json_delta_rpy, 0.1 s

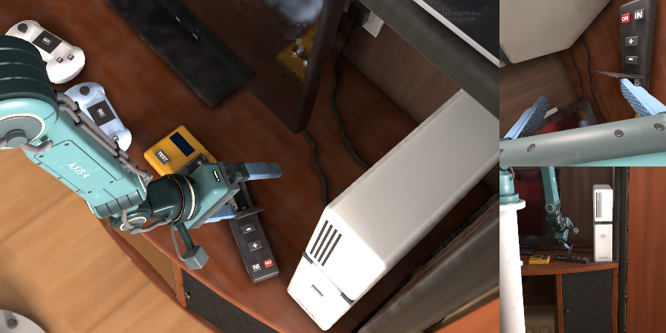R 580 -198 134, 78 -26 -57, -54 18 -82, 110. Camera 297 -433 1008, 32 28 -91, 74 -67 6

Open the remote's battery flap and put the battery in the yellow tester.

{"arm": {"position": {"x": 1.3, "y": 4.8, "z": 2.2}, "rotation": {"roll": 0.1, "pitch": 0.7, "yaw": -0.5}, "grip": 0.64}}
